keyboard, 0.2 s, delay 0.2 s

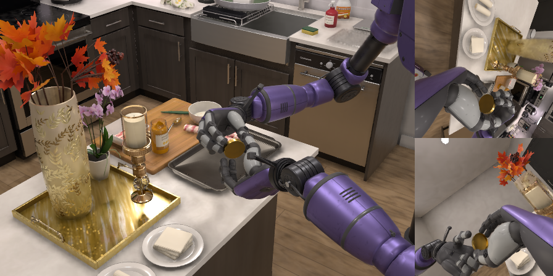R 69 847 1355, 27 10 -96, -89 -35 -28, 60, tips 27 38 217, 42 125 219, 11 124 219, -18 75 98, -39 73 89. L 78 849 1325, -26 -10 96, 37 -93 0, 84, tips 26 -27 218, 42 -137 219, 11 -137 219, -17 -71 116, -38 -69 105. Camera 1149, -1 52 86, 100 1 0

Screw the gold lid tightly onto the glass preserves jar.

R> d1 x15
